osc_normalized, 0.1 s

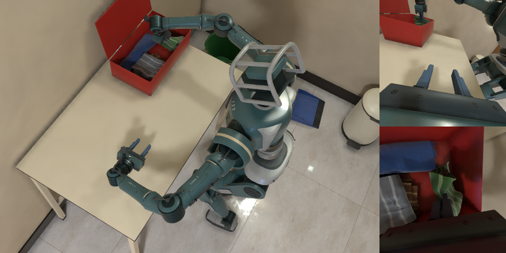R 619 -245 109, 0 -43 -90, 2 -90 43, 3. L 397 302 103, 1 -96 -29, -100 0 -1, 45. Base. Camera -70 940 1758, 18 -44 -88, -86 -50 7

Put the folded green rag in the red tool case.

[-0.001, 0.027, -0.032, -0.023, -0.006, -0.013, 0.98, 0.000, 0.000, 0.000, 0.000, 0.000, 0.000, 0.18, 0.000, 0.000, 0.000]
